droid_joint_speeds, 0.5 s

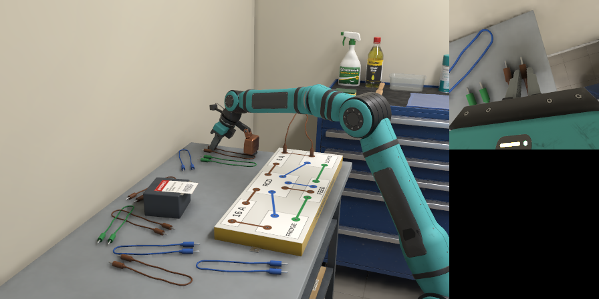R joints 51 28 73 14 51 152, 708 -727 16, 43 -23 -87, -48 -88 0, 13. Base. Camera 721 1123 703, -3 -93 -35, -100 4 -1

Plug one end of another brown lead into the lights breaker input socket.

[0.00, 0.00, -0.08, -0.03, 0.09, 0.01, 1.00, 0.000, 0.000, 0.000]
